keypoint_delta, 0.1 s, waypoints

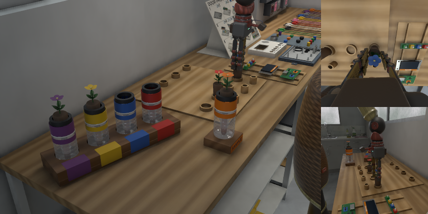R 313 529 1366, -1 100 0, 53 0 85, 39. Base. Camera 614, -1 47 88, 100 3 0

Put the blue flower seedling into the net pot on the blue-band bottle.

R500499501503500503498501493 B500501500
